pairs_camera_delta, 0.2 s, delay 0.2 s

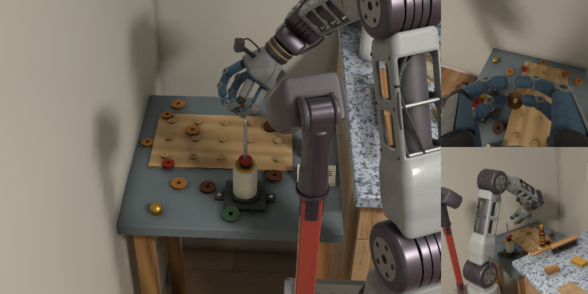R 11 -93 1577, -67 66 34, -23 -62 75, 9, tips 19 -17 129, 18 8 127, -18 19 131, -18 -18 130. Camera 1118, -2 -77 -64

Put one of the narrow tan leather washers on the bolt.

position x=-3 y=+0 z=-91 rotation rx=+0.3 ry=+4.9 rz=+4.1 grip=+1 thumb thumb_x=+0 thumb_y=+0 thumb_z=+0 index index_x=+0 index_y=+0 index_z=+1 middle middle_x=+0 middle_y=-9 middle_z=-4 ring ring_x=+0 ring_y=+8 ring_z=-3
